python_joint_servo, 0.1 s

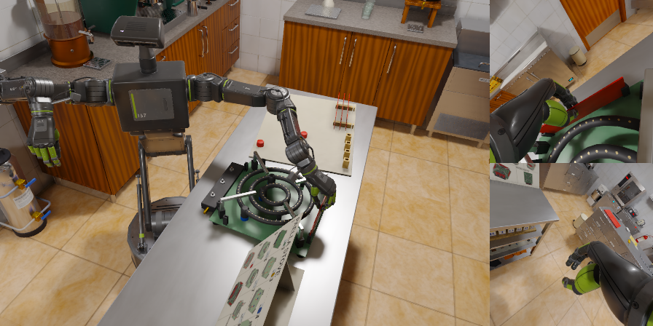R joints 129 67 -96 115 88 -85 49, 441 -281 1167, 0 0 -100, 100 0 0, 24, tips 15 28 125, 23 66 125, 6 66 125, -10 40 66, -22 39 59. L joints 100 61 -105 65 59 -66 70, 590 575 988, 7 5 -100, -55 -83 -8, 0, tips 15 -40 124, 24 -52 125, 7 -52 125, -10 -43 55, -22 -42 51. Torso joints 410. Base. Camera 1422 149 1948, -74 13 -65, 15 99 3
right.servo_j([2.247, 1.163, -1.682, 2.011, 1.544, -1.490, 0.848])
right.gripper.move(0.024)
right.move_thumb(0.015, 0.028, 0.125)
right.move_index(0.023, 0.066, 0.125)
right.move_middle(0.006, 0.066, 0.125)
right.move_ring(-0.010, 0.040, 0.066)
right.move_little(-0.022, 0.039, 0.059)
left.servo_j([1.743, 1.057, -1.837, 1.137, 1.034, -1.151, 1.230])
left.gripper.move(0.000)
left.move_thumb(0.015, -0.040, 0.124)
left.move_index(0.024, -0.052, 0.125)
left.move_middle(0.007, -0.052, 0.125)
left.move_ring(-0.010, -0.043, 0.055)
left.move_little(-0.022, -0.042, 0.051)
torso.move(0.410)
base.move(0.000, 0.000, 0.000)

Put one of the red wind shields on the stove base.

right.move_thumb(0.014, 0.027, 0.125)
right.move_little(-0.021, 0.039, 0.059)
left.servo_j([1.741, 1.056, -1.837, 1.135, 1.034, -1.150, 1.231])
left.move_thumb(0.016, -0.046, 0.122)
left.move_index(0.024, -0.050, 0.124)
left.move_middle(0.006, -0.049, 0.124)
left.move_ring(-0.010, -0.044, 0.055)
left.move_little(-0.021, -0.041, 0.051)
